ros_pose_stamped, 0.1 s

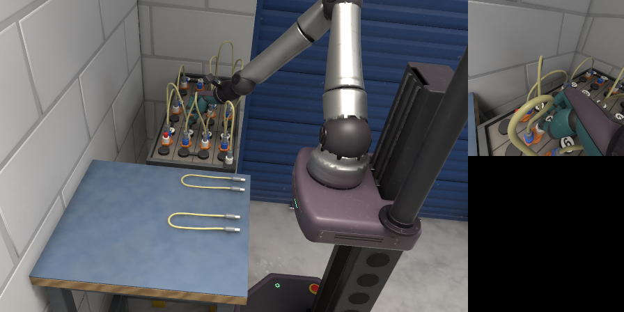R 472 -325 86, 43 29 -85, 58 -81 1, 0, tips 14 37 124, 16 55 125, 6 44 68, -10 41 59, -22 40 53. Base. Camera 333 762 792, -2 -79 -61, -100 -5 9
pose: {position: {x: 0.4719, y: -0.3252, z: 0.0862}, orientation: {x: -0.916, y: -0.295, z: -0.260, w: 0.076}}
gripper: {position: 0.0000}
thumb: {thumb_x: 0.0145, thumb_y: 0.0370, thumb_z: 0.1240}
index: {index_x: 0.0162, index_y: 0.0552, index_z: 0.1253}
middle: {middle_x: 0.0061, middle_y: 0.0441, middle_z: 0.0676}
ring: {ring_x: -0.0098, ring_y: 0.0409, ring_z: 0.0593}
little: {little_x: -0.0215, little_y: 0.0400, little_z: 0.0535}
base: {forward: 0.0000, left: 0.0000, turn_left: 0.000}

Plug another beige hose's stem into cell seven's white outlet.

pose: {position: {x: 0.4624, y: -0.3393, z: 0.1281}, orientation: {x: -0.921, y: -0.292, z: -0.252, w: 0.056}}
gripper: {position: 0.0115}
thumb: {thumb_x: 0.0148, thumb_y: 0.0289, thumb_z: 0.1241}
index: {index_x: 0.0150, index_y: 0.0657, index_z: 0.1249}
middle: {middle_x: 0.0060, middle_y: 0.0440, middle_z: 0.0726}
ring: {ring_x: -0.0104, ring_y: 0.0408, ring_z: 0.0646}
little: {little_x: -0.0210, little_y: 0.0393, little_z: 0.0566}
base: {forward: -0.0001, left: 0.0000, turn_left: 0.000}
